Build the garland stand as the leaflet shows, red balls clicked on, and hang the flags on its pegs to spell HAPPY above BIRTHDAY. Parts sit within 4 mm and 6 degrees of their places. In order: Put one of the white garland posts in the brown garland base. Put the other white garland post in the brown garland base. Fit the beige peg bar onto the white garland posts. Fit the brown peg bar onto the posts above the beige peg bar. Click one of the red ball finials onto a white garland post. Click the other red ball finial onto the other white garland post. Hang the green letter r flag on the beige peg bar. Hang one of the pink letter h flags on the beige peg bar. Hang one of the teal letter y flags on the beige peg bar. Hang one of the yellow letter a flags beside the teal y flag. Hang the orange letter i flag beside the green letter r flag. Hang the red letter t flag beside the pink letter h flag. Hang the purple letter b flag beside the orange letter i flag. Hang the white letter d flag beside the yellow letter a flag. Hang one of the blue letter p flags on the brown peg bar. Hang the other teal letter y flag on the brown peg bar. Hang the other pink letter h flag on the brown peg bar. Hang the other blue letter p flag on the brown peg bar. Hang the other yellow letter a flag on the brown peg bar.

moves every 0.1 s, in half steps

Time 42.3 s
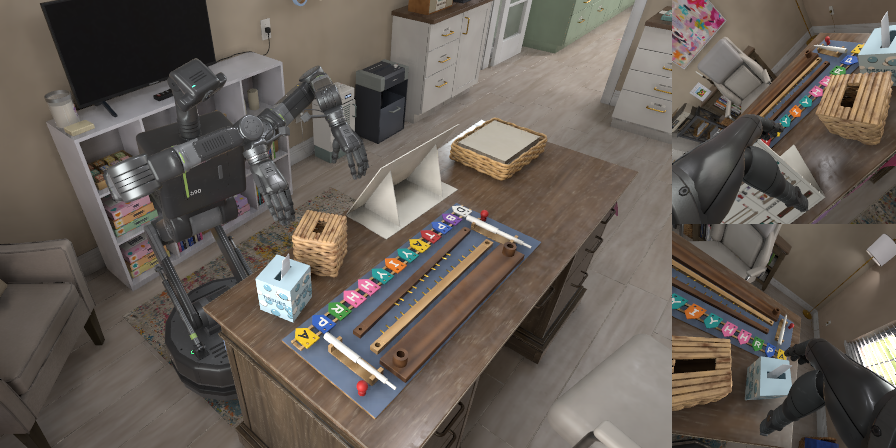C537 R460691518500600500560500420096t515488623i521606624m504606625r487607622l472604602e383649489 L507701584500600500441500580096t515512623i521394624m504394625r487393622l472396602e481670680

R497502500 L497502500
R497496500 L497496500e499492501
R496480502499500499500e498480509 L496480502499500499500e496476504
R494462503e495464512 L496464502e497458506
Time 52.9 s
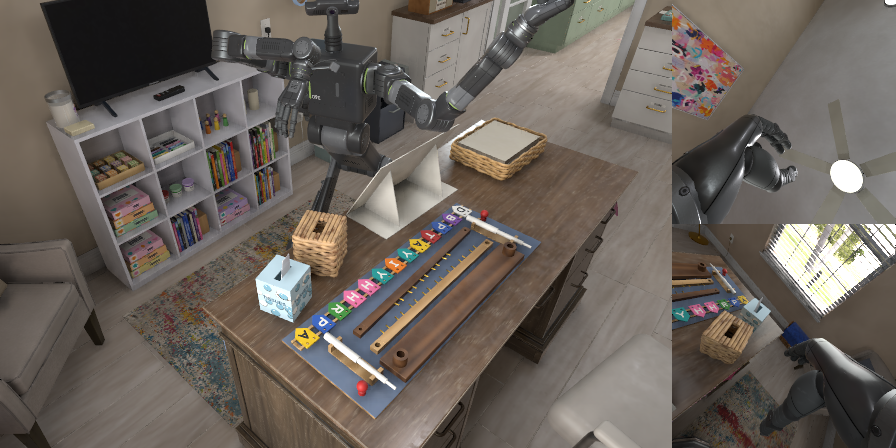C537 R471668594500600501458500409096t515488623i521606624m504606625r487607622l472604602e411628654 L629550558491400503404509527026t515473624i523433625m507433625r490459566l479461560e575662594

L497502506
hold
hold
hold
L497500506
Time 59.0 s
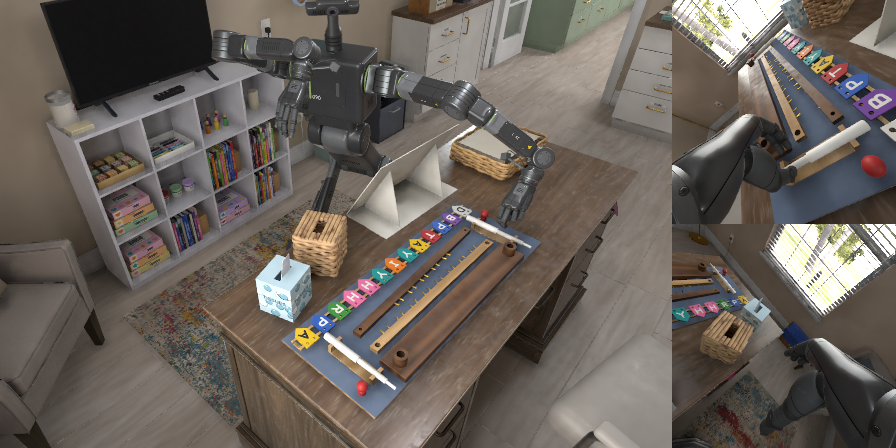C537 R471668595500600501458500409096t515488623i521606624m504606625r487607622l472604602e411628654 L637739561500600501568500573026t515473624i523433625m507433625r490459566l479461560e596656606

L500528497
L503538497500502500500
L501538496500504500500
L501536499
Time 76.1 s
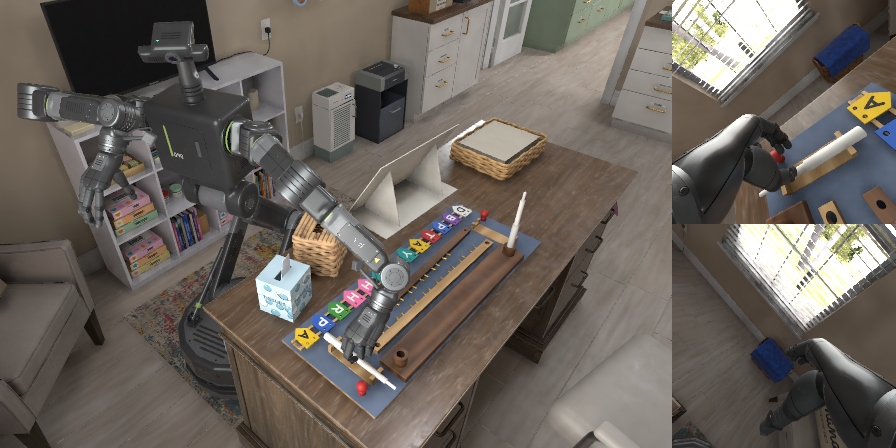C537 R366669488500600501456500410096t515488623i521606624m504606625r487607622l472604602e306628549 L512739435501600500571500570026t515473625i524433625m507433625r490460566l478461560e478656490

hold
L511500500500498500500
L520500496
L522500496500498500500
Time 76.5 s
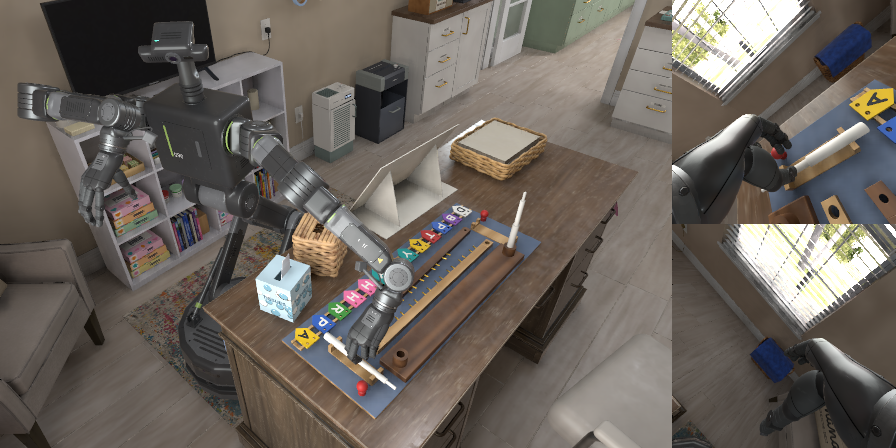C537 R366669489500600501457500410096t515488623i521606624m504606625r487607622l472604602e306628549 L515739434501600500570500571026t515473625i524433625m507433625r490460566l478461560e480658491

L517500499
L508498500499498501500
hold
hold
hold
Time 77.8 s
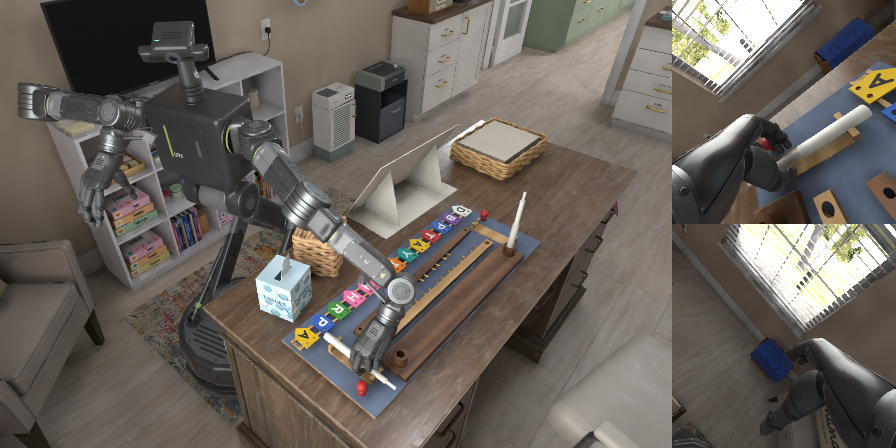C537 R366668489500600501457500410096t515488623i521606624m504606625r487607622l472604602e306628549 L517750434500600500570500572026t515473625i524433625m507433625r490460566l478461560e481672491

L499510501
hold
hold
hold
Lt500494500i500505500m499505500
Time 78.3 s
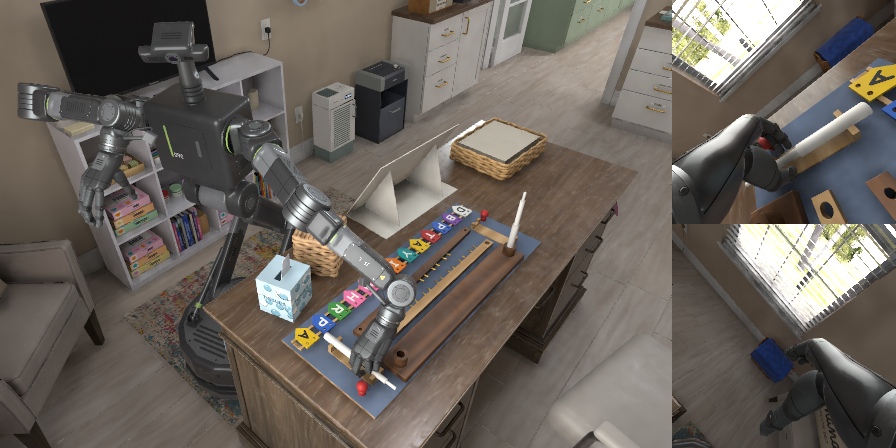C537 R366668489500600501457500410096t515488623i521606624m504606625r487607622l472604602e306628549 L517751434500600500569500572025t515473625i524433625m507433625r490460566l478461560e481673492

hold
Lt500494500i500505500m500505500
Lt500494500i500505500m500505500
Lt500495500i500505500m500505500
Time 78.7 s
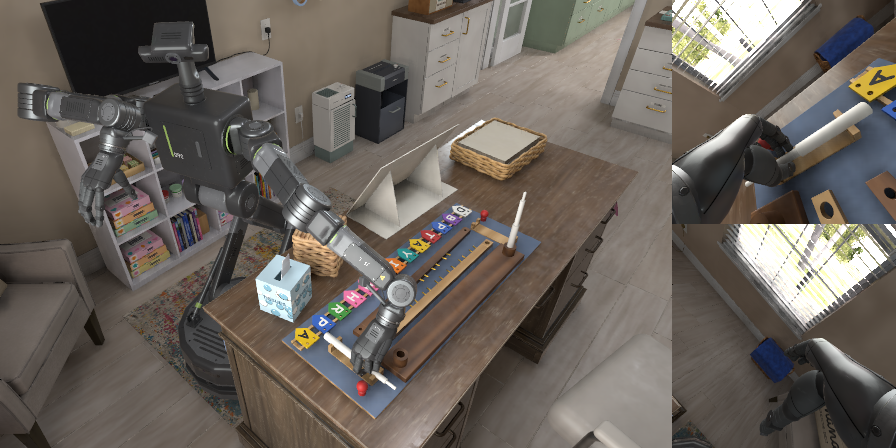C537 R366669489500600501457500410096t515488623i521606624m504606625r487607622l472604602e306628549 L517751434500600500569500572012t515466625i524439626m506440625r490460566l478461560e481673492

Lt500499499i500505500m500502500
Lt500495498i500501499m500501499
Lt501490497i499503498m500503498r500500498l501500499
Lt501486496i499504498m500505498r500500497l501500497
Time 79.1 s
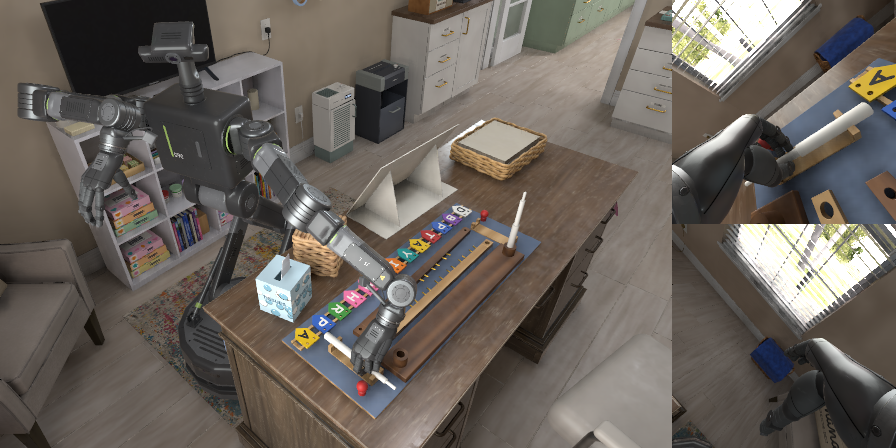C537 R366669489500600501457500410096t515488623i521606624m504606625r487607622l472604602e306628549 L517751434500600500569500572010t515465624i524440625m506440625r490459565l479461559e481673492

Li499506498m500506498
L499490504r500500497l501500497
L499474504r500500497
L500450503497502497500l500500498
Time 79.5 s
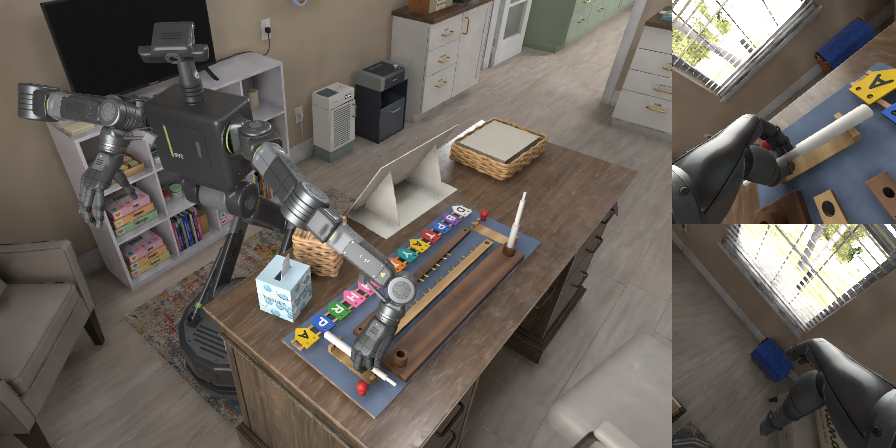C537 R366669489500600501457500410096t515488623i521606624m504606625r487607622l472604602e306628549 L517747434500600500570500572010t515465624i524440625m507440625r490460561l479461555e480671491

L503428503493502496500r500500497l500500498
L509420505486504492500
L516434506477506487500r500499497l500499498
L520452508471506481500
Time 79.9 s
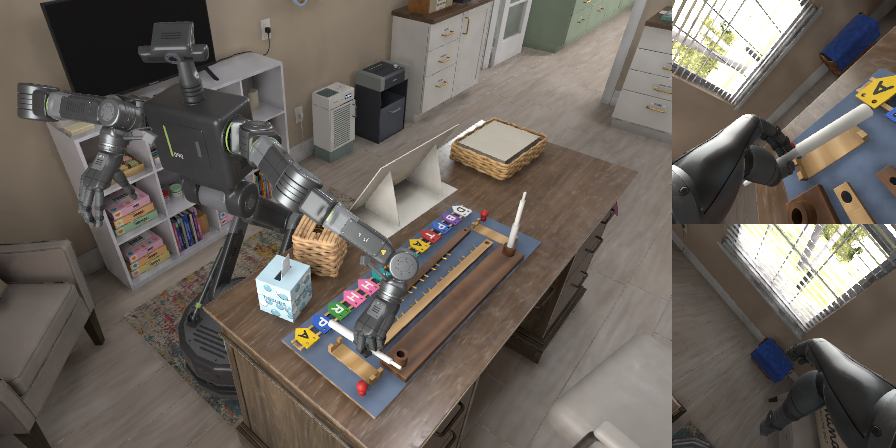C537 R366669489500600501457500410096t515488623i521606624m504606625r487607622l472604602e306628549 L520733434507599486572504569009t515465624i524440625m507440625r490459558l479460553e476657489

L521462506467508480500
L523468508467508480500m499506497r500499498l500499498
L523470508468508481500
L521472506469508480500
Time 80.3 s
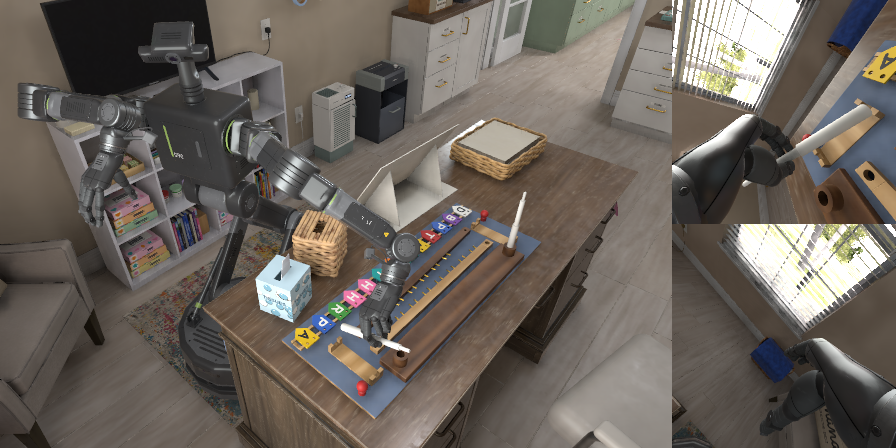C537 R366669489500600501457500410096t515488623i521606624m504606625r487607622l472604602e306628549 L525725434519591463577510563009t515465624i524440625m506441625r490458556l478459551e475648490

L521472506469508480500t502488496r499498499l500499500
L521472506467508480500
L523472508467508480500
L523472508467508480500
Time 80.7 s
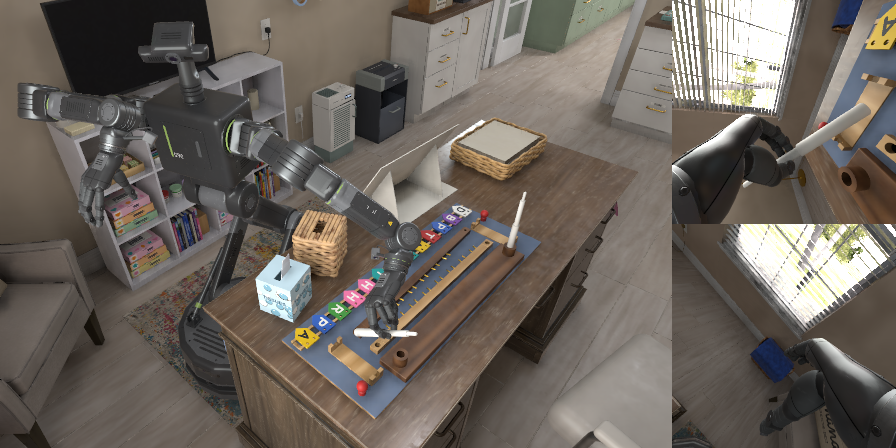C537 R366669489500600501457500410096t515488623i521606624m504606625r487607622l472604602e306628549 L530719434529576442582512556009t515465624i524440625m506441625r490457556l478458551e477644493

L523472508468508481500
L524474506468508481500
L523472505467510480500
L523474505467508480500
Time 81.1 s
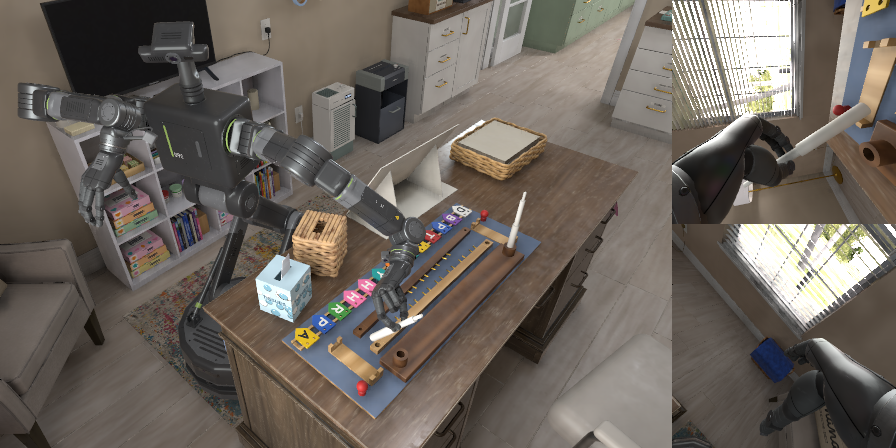C537 R366668489500600501457500410096t515488623i521606624m504606625r487607622l472604602e306628549 L536712434534555424587513548009t515465624i524440625m506441625r490457556l478458551e482642496

L523474505467508480500
L523474505468508481500
L523476505471508481500
L521486503472506483500
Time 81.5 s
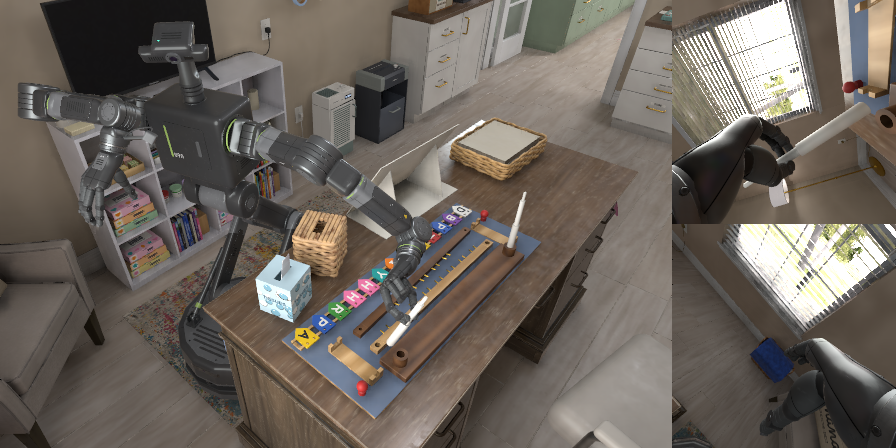C537 R366668489500600501457500410096t515488623i521606624m504606625r487607622l472604602e306628549 L540706434535535413591511541009t515465624i524440625m506441625r490457556l478458551e488644499

L517502502475506485500
L511516502484504491500
L506522503491502495500
L500518503
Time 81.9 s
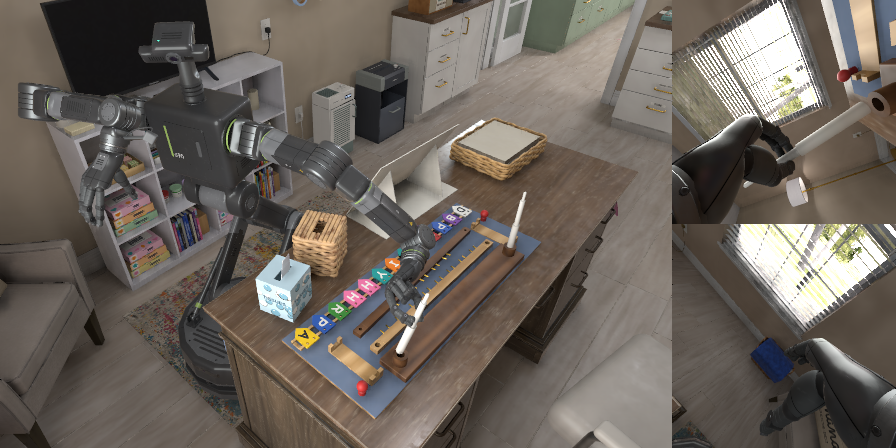C537 R366668489500600501457500410096t515488623i521606624m504606625r487607622l472604602e306628549 L543708434535520408592509537009t515465624i524440625m506441625r490457556l478458551e494649502

Lt500488496m500505498
hold
hold
hold
Ll501501501
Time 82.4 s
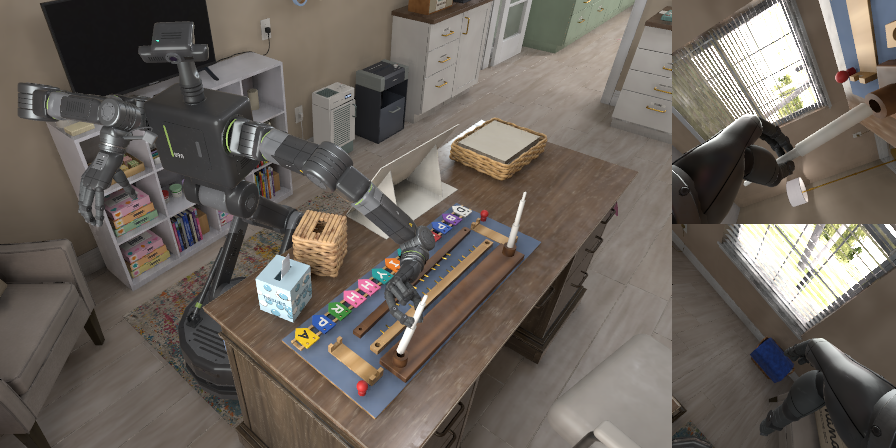C537 R366668489500600501457500410096t515488623i521606624m504606625r487607622l472604602e306628549 L543709434535520408592509537009t515465624i524440625m506440625r490457556l478458551e494650502

hold
hold
Ll501501501
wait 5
L499504499500500503500
L500508497
L500510500500500503500
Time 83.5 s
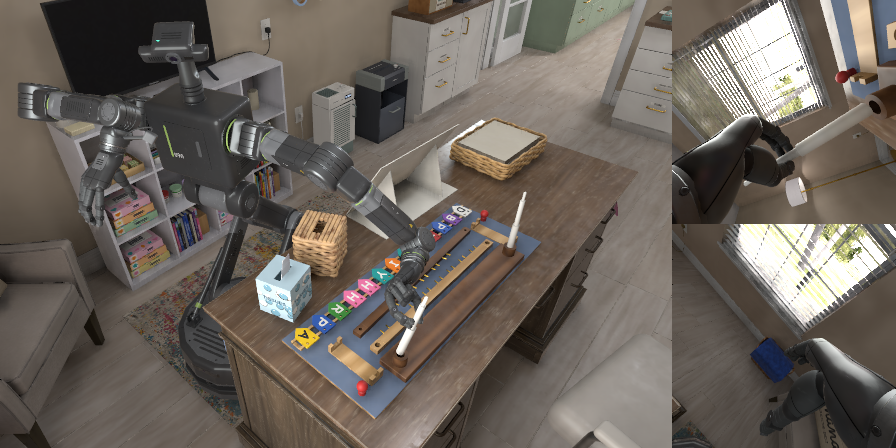C537 R366668489500600501457500410096t515488623i521606624m504606625r487607622l472604602e306628549 L543710434534521408592510537009t515465624i524440625m506440625r490457556l479460552e495651502

L499508501500500503500
L499508501
L499508501
L500506500
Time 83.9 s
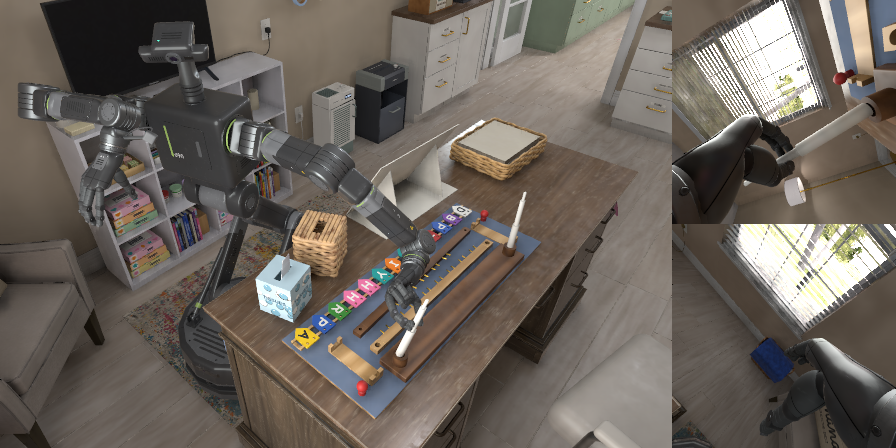C537 R366668489500600501457500410096t515488623i521606624m504606625r487607622l472604602e306628549 L543712433534522408592512537009t515465624i524440625m506440625r490457556l479460552e495652502

L503504497
L503502497
L504502498499500499500
L501502501497500497500
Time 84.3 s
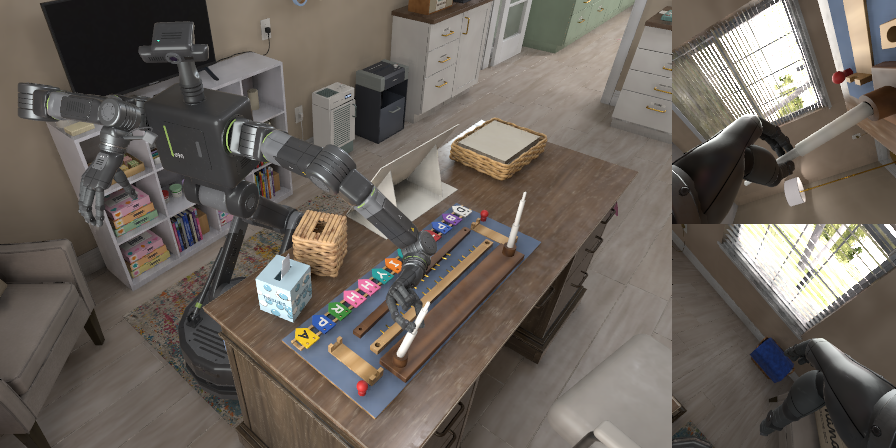C537 R366668489500600501457500410096t515488623i521606624m504606625r487607622l472604602e306628549 L544712433534521408592511537009t515465624i524440625m506440625r490457556l479460552e496653503

L495502506494500495500
L489500509493500493500
L489500509494500492500
L489502509494500492500
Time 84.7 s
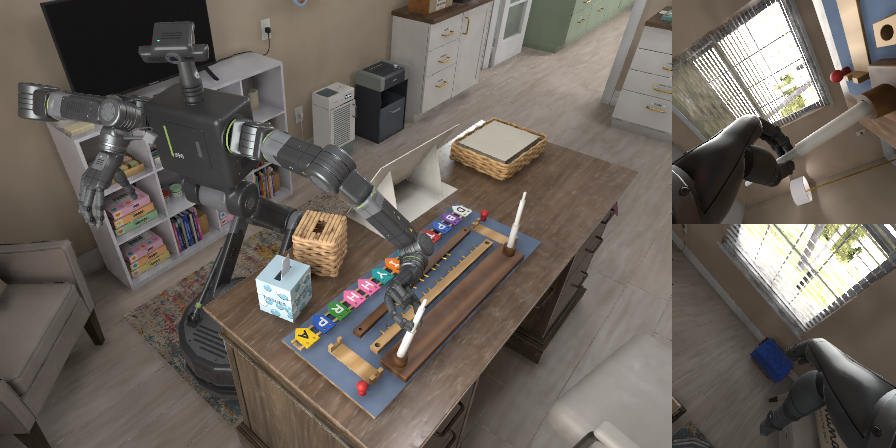C537 R366668489500600501457500410096t515488623i521606624m504606625r487607622l472604602e306628549 L543712434535516408593509537009t515464624i524440625m506440625r490457556l479460552e496653503

L491504510493500493500
L491504510493500493500
L491504510494500495500
L489504509494500495500e496500496
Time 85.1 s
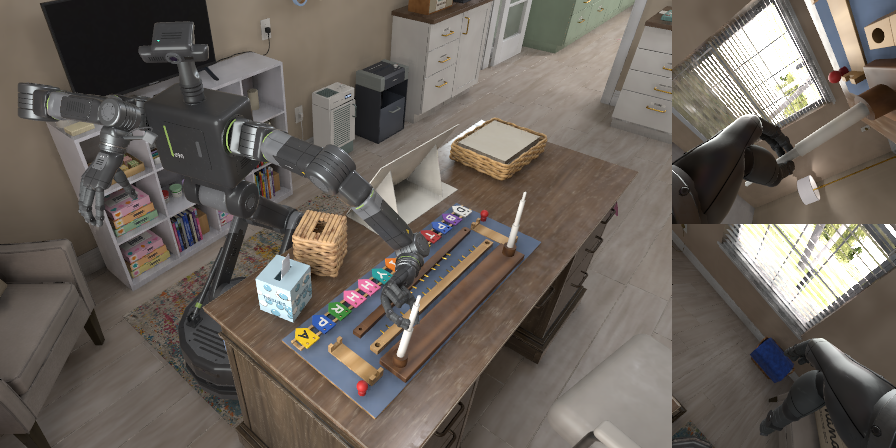C537 R366668489500600501457500410096t515488623i521606624m504606625r487607622l472604602e306628549 L541712436536510407593506536009t515464624i524440625m506440625r490457556l479460552e496653502

L489506509494500495500e494502495
L492506509495500493500
L492506509495500493500
L492508509496500496500
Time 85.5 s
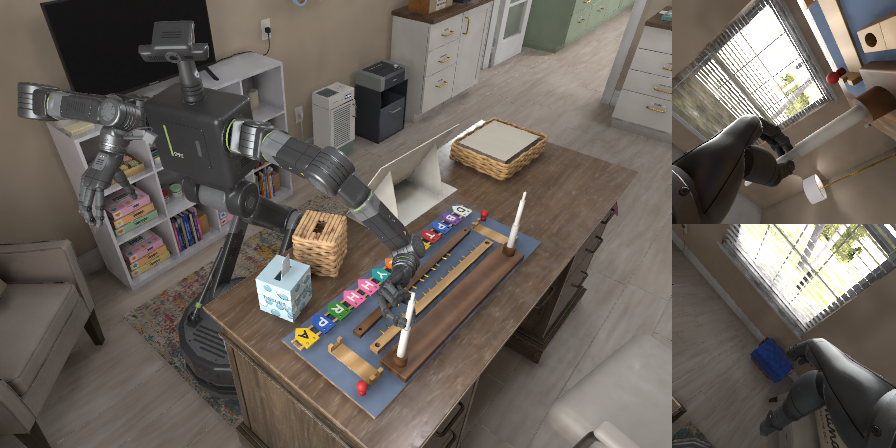C537 R366668489500600501457500410096t515488623i521606624m504606625r487607622l472604602e306628549 L540713437536505407593503536009t515464624i524440625m506440625r490457556l479460552e495654502

L493510507496500496500
L495512506
L496512504497500497500
L496512504
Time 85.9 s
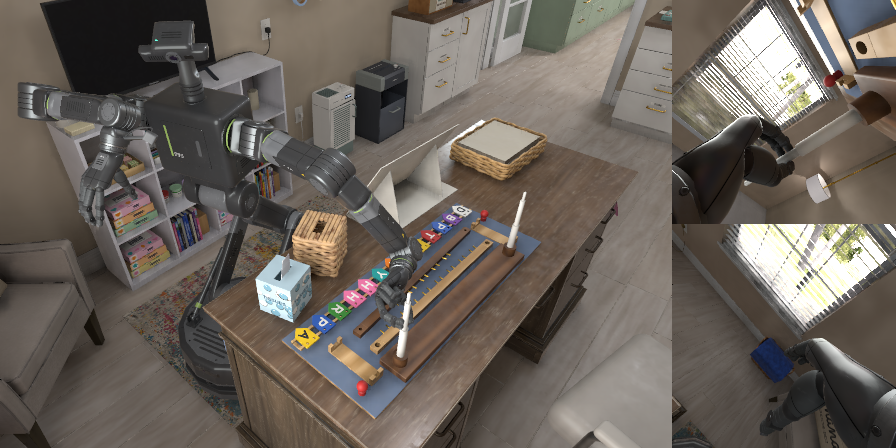C537 R366668489500600501457500410096t515488623i521606624m504606625r487607622l472604602e306628549 L539715438536502407593502536009t515464624i524440625m506440625r490457556l479460552e496655502

L496512504499502499500
L496512502499502499500
L497512503499500499500
L497512503499500499500
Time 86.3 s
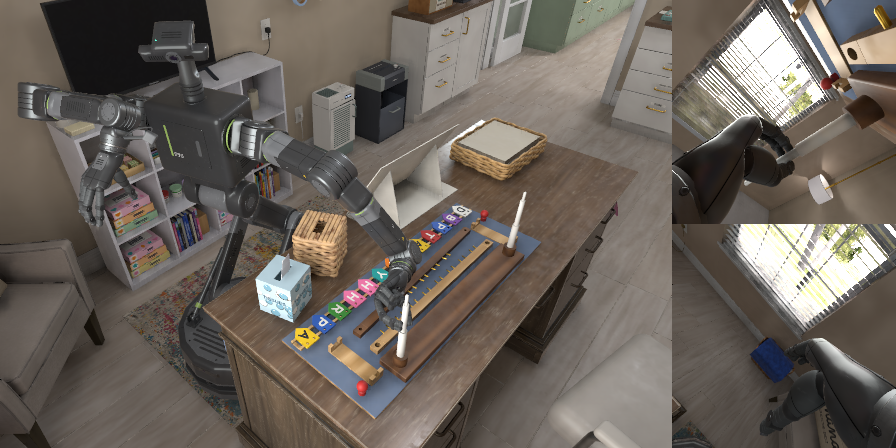C537 R366668489500600501457500410096t515488623i521606624m504606625r487607622l472604602e306628549 L538717438536500407593502536009t515464624i524440625m506440625r490457556l479460552e497657503

L497512503499500499500
hold
hold
hold
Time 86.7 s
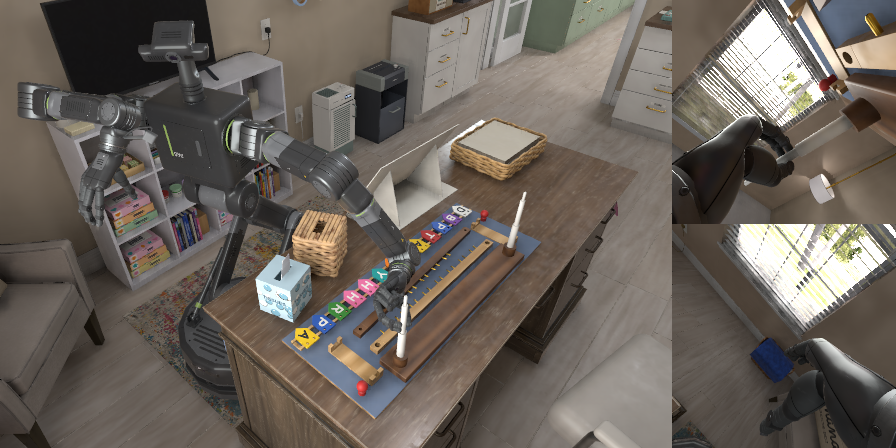C537 R366668489500600500457500410096t515488623i521606624m504606625r487607622l472604602e306628549 L538719439536499407593501536009t514465624i524441625m506440625r490457556l479460552e498658503

Lt501489497m500505498l500501501
Lt501495498i500502499m500502499
Lt500501500i500499500m500499500l500499500
Lt500501500l500499500
Lt500501500i500498500m500498500
Lt500502500i500498500m500498500l501500500
Lt500504500i500496500m500496500l501500500
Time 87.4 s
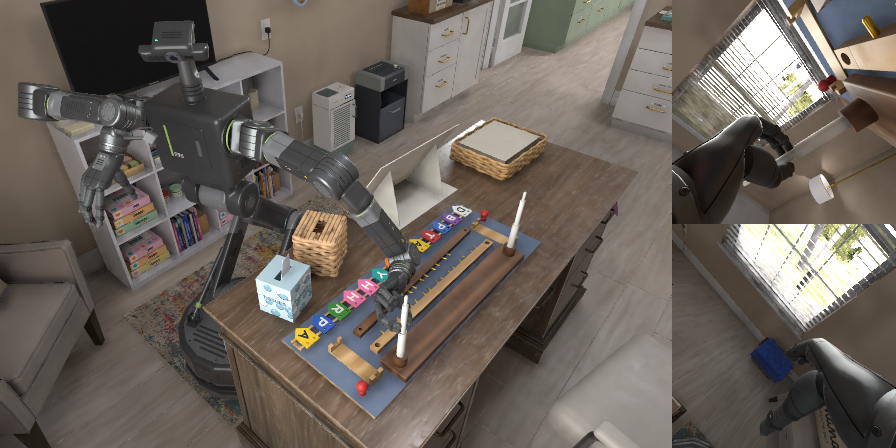C537 R366668489500600501457500410096t515488623i521606624m504606625r487607622l472604602e306628549 L538719439536500407593501536015t514467624i524438625m507437625r489456556l478459552e498658503

L499500501499500499500t501510500i500491500m500491500r500501502l501500502
Lt501511500i500491500m500491500r501503504l500500503
Lt501508500r500502507l500501503
Lr500501504
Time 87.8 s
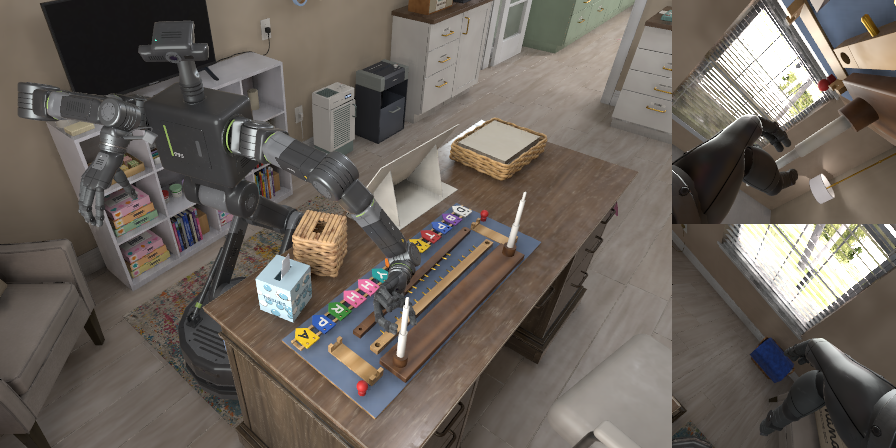C537 R366668489500600501457500410096t515488623i521606624m504606625r487607622l472604602e306628549 L538719439536499407593501536034t514478624i524429625m507428625r490459560l478460555e498658503

Lr500500502l501500502
Lr500500502l501500502
L492500514
L486498533r500500502l500500502
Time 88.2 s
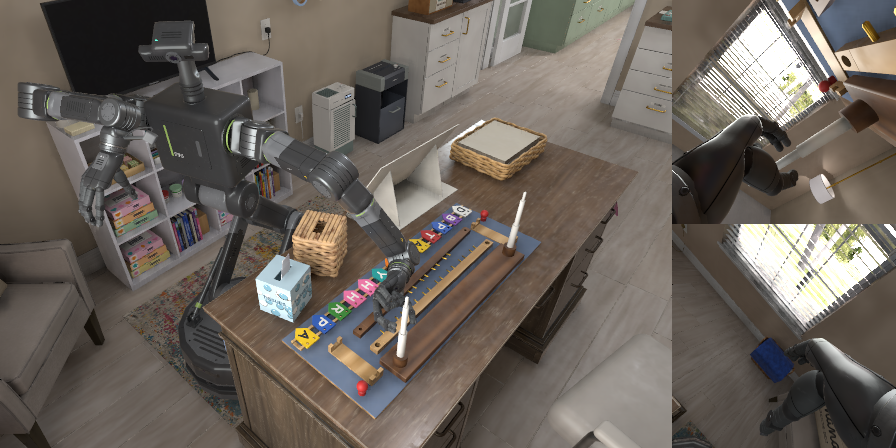C537 R366668489500600501457500410096t515488623i521606624m504606625r487607622l472604602e306628549 L538719440536499407593501536036t515479624i524428625m507428625r490459563l478460557e498658503

L482498557502496504500r500500502e500470506
L482500579503488511500e512458519
L493506581505478524500e527456536
L510514566506470535500r500501501l501501501e525466534
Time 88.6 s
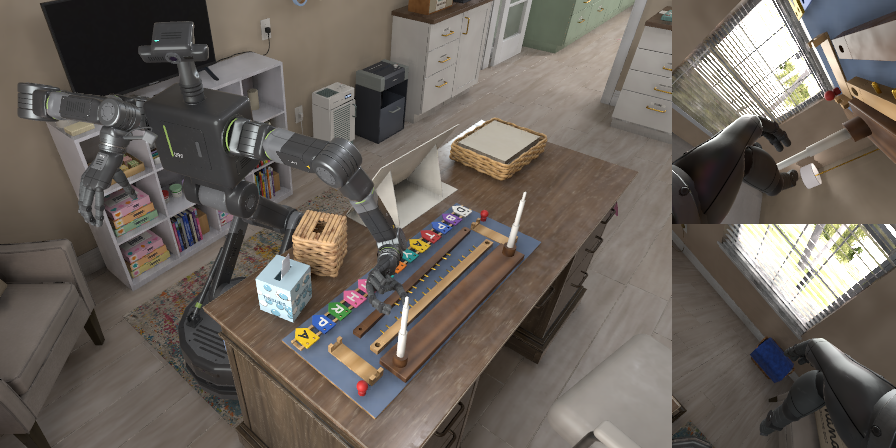C537 R366668489500600501456500410096t515488623i521606624m504606625r487607622l472604602e306628549 L536719455546507411588511546036t515479624i524428625m507428625r490459565l478460559e500651507

L523520551507466542500
L529520543509464544500
L530518538509464544500
L531516537509462544500
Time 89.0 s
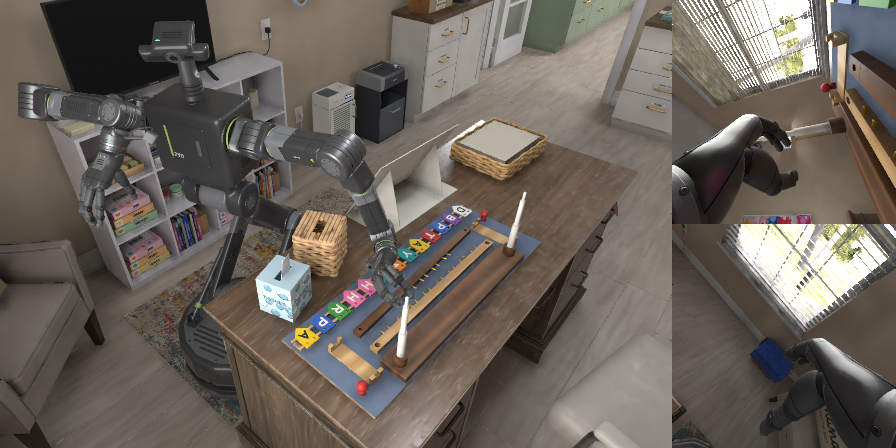C537 R366668489500600501457500410096t515488623i521606624m504606625r487607622l472604602e306628549 L543724465561529427566532568036t515479624i524428625m507428625r490460566l479461560e502647510

L533518538509462544500
L531518540509462544500
L533518538509462544500
L534516537509462544500
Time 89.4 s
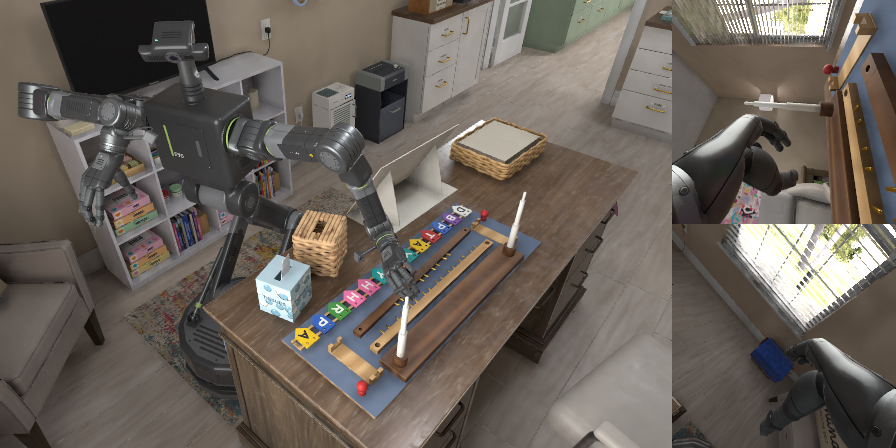C537 R366668489500600500457500410096t515488623i521606624m504606625r487607622l472604602e306628549 L550729474565554447532543584036t515479624i524428625m507428625r490460566l479461560e502643511

L534516537507464542500
L533518538509462544500
L536518538510462542500
L536518538510462542500e486480495
